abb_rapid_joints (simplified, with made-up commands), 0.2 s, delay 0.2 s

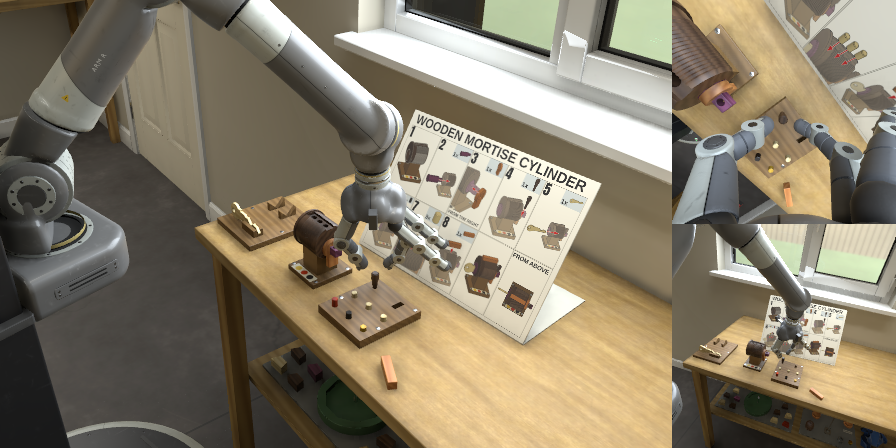R joints 31 31 -19 103 9 54 -26, 473 -383 883, 13 3 -99, 61 -79 6, 26, tips 0 -26 176, 30 123 158, 0 24 178, -30 123 159. Torso joints 693. Camera -364 -1014 1597, 64 56 -52, 66 -75 0
MoveAbsJ [31.1,31.2,-19.1,102.8,9.3,53.6,-25.6], v10, fine, tool0;
g_MoveTo 26.5;
Set_thumb [0.0,-26.0,175.9];
Set_index [30.3,123.1,158.5];
Set_middle [0.0,23.8,177.8];
Set_ring [-30.3,123.0,158.6];
Set_torso [693.5];

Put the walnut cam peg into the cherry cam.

MoveAbsJ [31.8,33.3,-18.4,103.2,11.4,50.8,-25.6], v60, fine, tool0;
g_MoveTo 26.3;
Set_thumb [0.0,-25.0,175.2];
Set_index [30.3,125.3,156.4];
Set_middle [0.0,24.2,177.9];
Set_ring [-30.3,124.8,157.4];
